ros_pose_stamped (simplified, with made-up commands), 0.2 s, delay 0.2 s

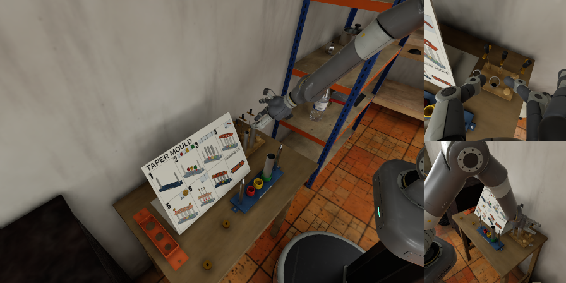R 599 -256 177, 64 0 -77, 0 -100 0, 37, tips 0 -31 176, 30 124 157, 0 29 178, -30 114 166. Base. Camera 449 552 822, 30 -65 -69, -91 -41 -1
pose: {position: {x: 0.5993, y: -0.2563, z: 0.1774}, orientation: {x: 0.940, y: 0.002, z: 0.342, w: 0.000}}
gripper: {position: 0.0372}
thumb: {thumb_x: 0.0000, thumb_y: -0.0313, thumb_z: 0.1759}
index: {index_x: 0.0303, index_y: 0.1244, index_z: 0.1567}
middle: {middle_x: 0.0000, middle_y: 0.0292, middle_z: 0.1781}
ring: {ring_x: -0.0303, ring_y: 0.1140, ring_z: 0.1659}
base: {forward: 0.0000, left: 0.0000, turn_left: 0.000}

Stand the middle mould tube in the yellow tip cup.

pose: {position: {x: 0.5988, y: -0.2562, z: 0.1601}, orientation: {x: 0.940, y: -0.003, z: 0.342, w: 0.002}}
gripper: {position: 0.0249}
thumb: {thumb_x: 0.0000, thumb_y: -0.0273, thumb_z: 0.1749}
index: {index_x: 0.0303, index_y: 0.1229, index_z: 0.1587}
middle: {middle_x: 0.0000, middle_y: 0.0231, middle_z: 0.1766}
ring: {ring_x: -0.0303, ring_y: 0.1230, ring_z: 0.1582}
